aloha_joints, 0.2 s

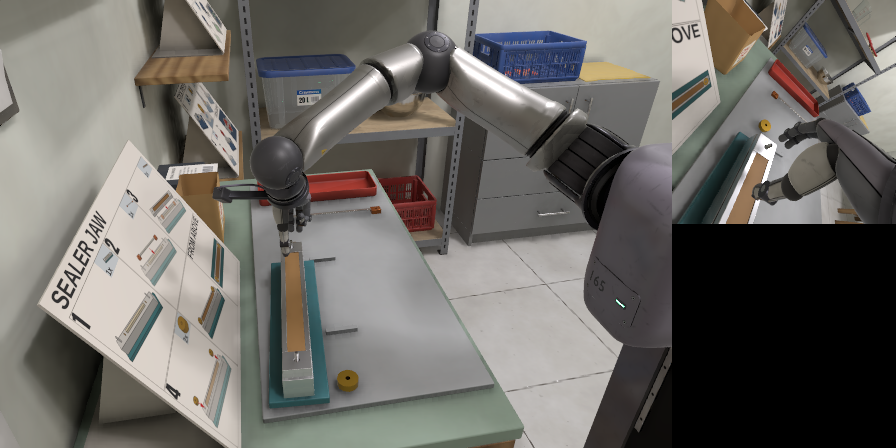R joints 127 39 41 91 97 98 -37, 496 -286 112, 0 0 -100, -28 -96 0, 60, tips 13 2 105, 20 75 106, 5 76 106, -8 34 55. Torso joints 707. Base. Camera 525 413 544, -13 -85 -51, -99 16 -1
[2.216, 0.688, 0.720, 1.582, 1.687, 1.719, -0.654, 0.75, 0.013, 0.002, 0.105, 0.020, 0.075, 0.106, 0.005, 0.076, 0.106, -0.008, 0.034, 0.055, 0.707, 0.000, 0.000, 0.000]

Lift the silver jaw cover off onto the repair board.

[2.111, 0.472, 0.701, 1.264, 2.109, 1.849, -0.224, 0.75, 0.012, 0.002, 0.105, 0.020, 0.075, 0.106, 0.005, 0.076, 0.106, -0.008, 0.034, 0.055, 0.706, 0.000, 0.000, 0.000]
